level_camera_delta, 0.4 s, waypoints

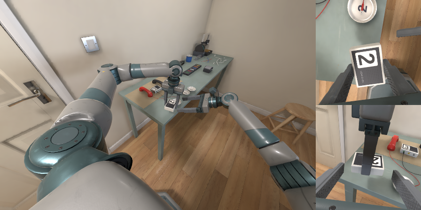R 155 463 509, -81 44 39, 43 0 90, 110. L 89 492 534, 0 100 0, 90 0 -43, 65. Camera 1365, 0 68 74, 100 0 0

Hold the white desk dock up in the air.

R487507506 L500500500500500500490
